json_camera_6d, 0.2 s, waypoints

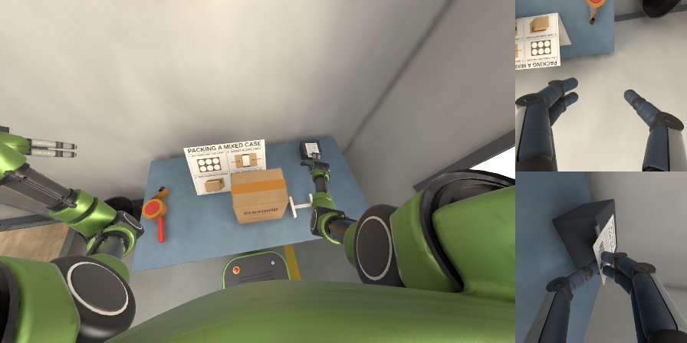R 357 -96 1084, 21 -61 76, 7 -77 -64, 0, tips 0 -6 145, 12 8 147, -12 8 147. L -591 -64 502, -3 -3 100, -100 -7 -3, 66, tips 0 42 146, 12 -41 147, -12 -41 147. Base. Camera 958, 0 -51 -86
{"right": {"position": [0.357, -0.096, 1.084], "rotation": [-0.974, -0.193, 0.118, 0.074, -0.765, -0.639], "gripper": 0.000, "thumb": [0.000, -0.006, 0.145], "index": [0.012, 0.008, 0.147], "middle": [-0.012, 0.008, 0.147]}, "left": {"position": [-0.591, -0.064, 0.502], "rotation": [-0.074, 0.997, 0.025, -0.997, -0.073, -0.031], "gripper": 0.066, "thumb": [0.000, 0.042, 0.146], "index": [0.012, -0.041, 0.147], "middle": [-0.012, -0.041, 0.147]}, "base": [0.000, 0.000, 0.000]}

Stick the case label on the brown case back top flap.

{"right": {"position": [0.357, -0.095, 1.067], "rotation": [-0.974, -0.193, 0.118, 0.075, -0.767, -0.638], "gripper": 0.000, "thumb": [0.000, 0.015, 0.132], "index": [0.012, -0.010, 0.137], "middle": [-0.012, -0.012, 0.137]}, "left": {"position": [-0.591, -0.065, 0.502], "rotation": [-0.073, 0.997, 0.025, -0.997, -0.073, -0.031], "gripper": 0.066, "thumb": [0.000, 0.043, 0.146], "index": [0.012, -0.042, 0.147], "middle": [-0.012, -0.041, 0.146]}, "base": [0.000, 0.000, 0.000]}
